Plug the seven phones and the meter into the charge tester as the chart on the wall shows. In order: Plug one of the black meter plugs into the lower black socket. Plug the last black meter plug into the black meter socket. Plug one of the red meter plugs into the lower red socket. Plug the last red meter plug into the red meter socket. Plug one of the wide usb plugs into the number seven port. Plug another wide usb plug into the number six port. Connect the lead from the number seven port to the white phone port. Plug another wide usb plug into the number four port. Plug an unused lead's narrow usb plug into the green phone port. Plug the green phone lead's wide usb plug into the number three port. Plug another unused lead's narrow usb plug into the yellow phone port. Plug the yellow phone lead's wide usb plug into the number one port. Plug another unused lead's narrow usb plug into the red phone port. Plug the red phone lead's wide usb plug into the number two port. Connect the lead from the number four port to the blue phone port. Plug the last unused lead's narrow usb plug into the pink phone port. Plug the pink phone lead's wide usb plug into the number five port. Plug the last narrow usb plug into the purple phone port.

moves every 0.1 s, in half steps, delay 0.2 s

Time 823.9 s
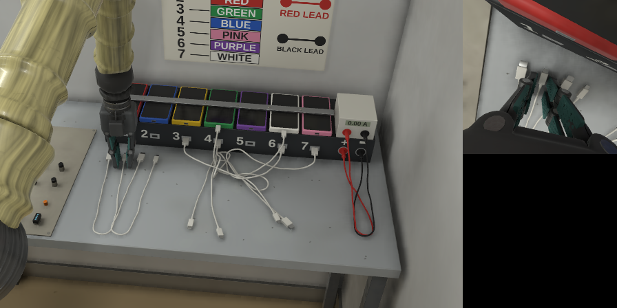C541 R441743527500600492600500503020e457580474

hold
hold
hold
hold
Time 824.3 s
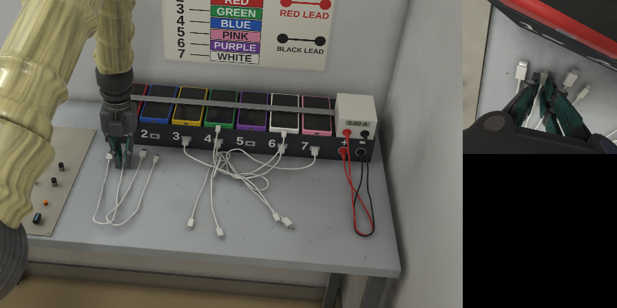C541 R441743527500600492600500503011e457580474

R501492502
R506482501
R523468502500502500500
R544458503500504500500
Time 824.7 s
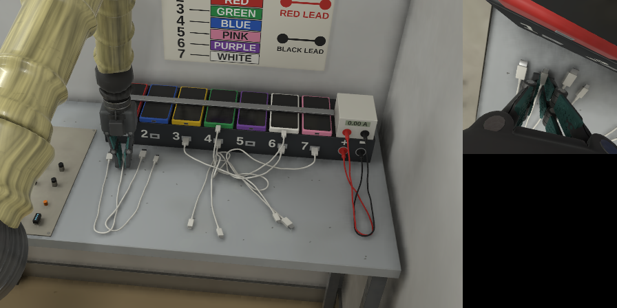C541 R442741527500600492600500503011e457579473

R573452506499506503500
R594454507499508503500
R604456508498508501500
R605458509498508501500e572490464
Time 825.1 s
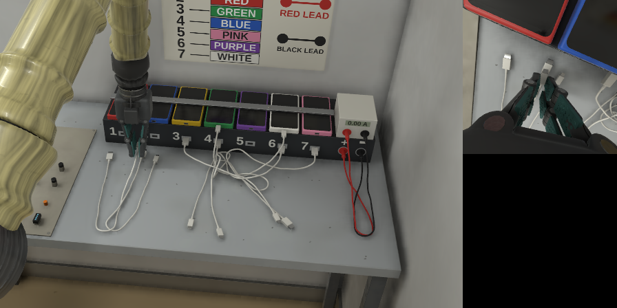C541 R456732528499600492600501499011e468574467

R590466512500508500500e562496471
R572476514500506500500e544502480
R545488512499504498500e522506491
R521496511
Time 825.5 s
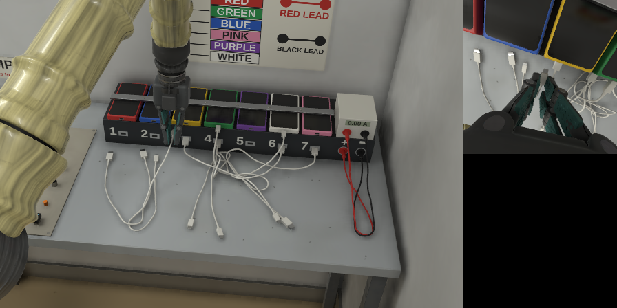C541 R476724531498600492600502493011e482573461

R504500507
hold
R500500500
hold
